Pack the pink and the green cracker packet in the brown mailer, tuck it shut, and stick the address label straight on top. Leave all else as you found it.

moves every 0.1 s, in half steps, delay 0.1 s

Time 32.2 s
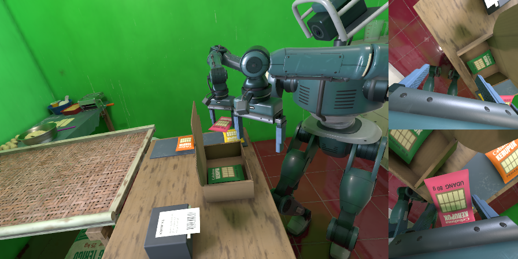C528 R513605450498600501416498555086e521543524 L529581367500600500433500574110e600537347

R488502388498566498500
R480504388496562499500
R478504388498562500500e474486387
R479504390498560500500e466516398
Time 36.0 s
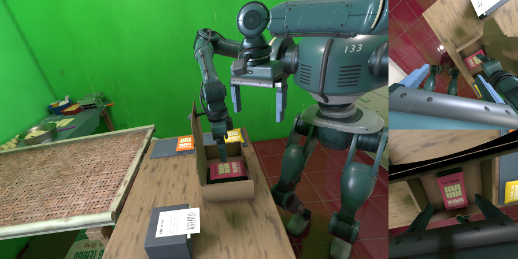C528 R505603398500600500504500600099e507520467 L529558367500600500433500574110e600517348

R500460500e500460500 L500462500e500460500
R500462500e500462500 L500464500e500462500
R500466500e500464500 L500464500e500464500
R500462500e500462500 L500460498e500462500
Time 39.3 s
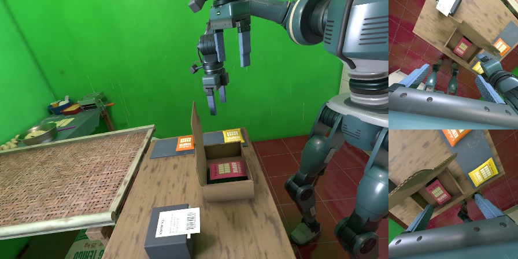C528 R509572424500600500544500590099e538487486 L518528386500600500468500595110e576484339

B506533432
B505530437
B504526445
B504523453
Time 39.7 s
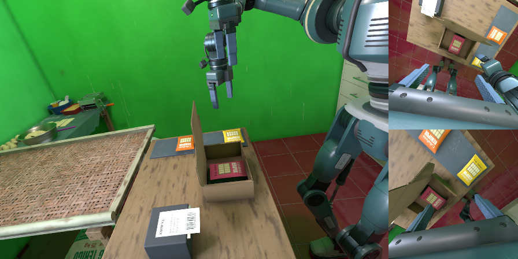C528 R515572436500600500561500579099e556487491 L516528396500600500489500599110e562484339

B503518462
B502513472
B501508483
hold
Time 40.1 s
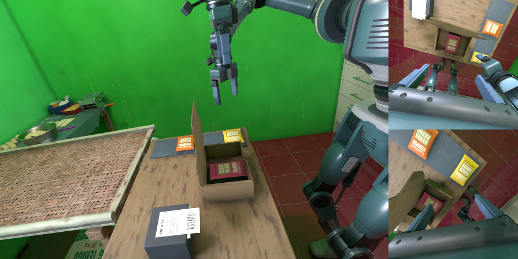C528 R519572442500600500570500571099e567487491 L516528403500600500500500600110e555484340

hold
hold
hold
hold
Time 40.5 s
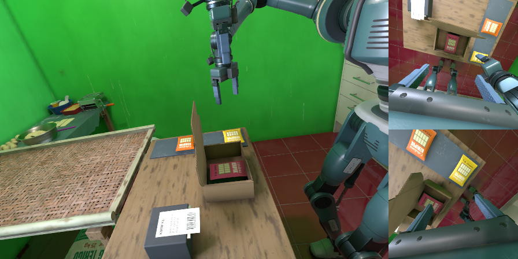C528 R519572442500600500571500570099e568487491 L516528403500600500502500600110e554484340

R500500502500500502497 L500502500502498500460
R507500517501494506500 L494506501515494491460
R516498536502488514497 L486512502529486483460
R531490560504480524500 L476518500550474473460
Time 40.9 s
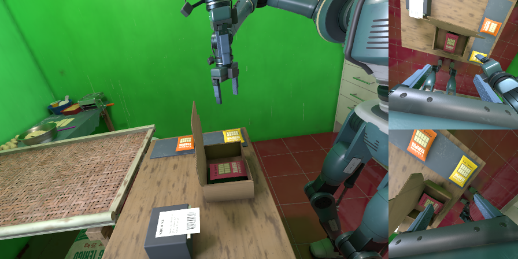C528 R520572444498600501570501571096e569487493 L516528404503600505500496600098e553485338

R542484578504474532497 L467520500565464464460
R544484577500470535500 L457514496572458461460
R539486568496470533497 L450506493574454460460
R530488554491472532500 L443502488575452462466
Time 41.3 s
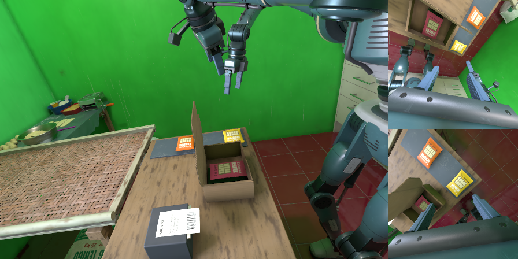C528 R528570459476597500554513583090e587486510 L509532404519585549470457585062e549500324

R521488539487476531497 L440498482573452463500
R515490528484478527500 L433494477571450463500e520590440
R510494521483480527497 L428494474568446461500e523586449
R507494515481482528500 L423496469566444460500
